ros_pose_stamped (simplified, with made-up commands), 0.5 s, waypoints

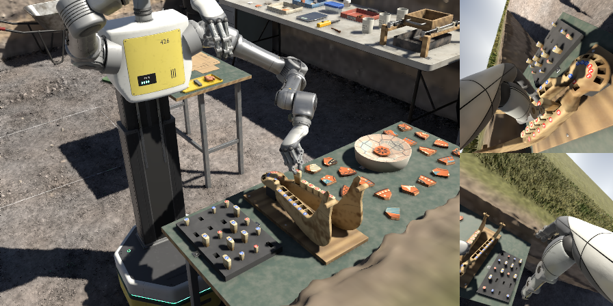R 529 56 604, 0 0 -100, 100 0 0, 104, tips 9 -10 133, 25 112 135, 7 113 135, -11 113 131. L 603 297 139, 42 7 -91, -20 98 -2, 2, tips 16 -38 134, 17 -63 135, 7 -48 68, -11 -47 60. Base. Camera 1727 -537 1055, -76 39 -52, 48 88 -5
right_pose: {position: {x: 0.5291, y: 0.0558, z: 0.6040}, orientation: {x: -0.707, y: -0.707, z: 0.001, w: 0.000}}
right_gripper: {position: 0.1037}
right_thumb: {thumb_x: 0.0088, thumb_y: -0.0099, thumb_z: 0.1331}
right_index: {index_x: 0.0249, index_y: 0.1122, index_z: 0.1349}
right_middle: {middle_x: 0.0065, middle_y: 0.1127, middle_z: 0.1353}
right_ring: {ring_x: -0.0114, ring_y: 0.1131, ring_z: 0.1314}
left_pose: {position: {x: 0.6032, y: 0.2969, z: 0.1391}, orientation: {x: -0.102, y: 0.971, z: 0.011, w: 0.217}}
left_gripper: {position: 0.0021}
left_thumb: {thumb_x: 0.0165, thumb_y: -0.0377, thumb_z: 0.1338}
left_index: {index_x: 0.0170, index_y: -0.0634, index_z: 0.1353}
left_middle: {middle_x: 0.0073, middle_y: -0.0484, middle_z: 0.0675}
left_ring: {ring_x: -0.0107, ring_y: -0.0468, ring_z: 0.0604}
base: {forward: 0.0000, left: 0.0000, turn_left: 0.000}

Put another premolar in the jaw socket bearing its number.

right_pose: {position: {x: 0.5292, y: 0.0559, z: 0.6039}, orientation: {x: -0.707, y: -0.707, z: 0.001, w: 0.000}}
left_pose: {position: {x: 0.6041, y: 0.2980, z: 0.1213}, orientation: {x: -0.097, y: 0.973, z: -0.002, w: 0.211}}
left_gripper: {position: 0.0000}
left_thumb: {thumb_x: 0.0174, thumb_y: -0.0534, thumb_z: 0.1279}
left_index: {index_x: 0.0199, index_y: -0.0482, index_z: 0.1290}
left_middle: {middle_x: 0.0072, middle_y: -0.0485, middle_z: 0.0675}
left_ring: {ring_x: -0.0107, ring_y: -0.0469, ring_z: 0.0604}
base: {forward: -0.0001, left: 0.0002, turn_left: 0.000}
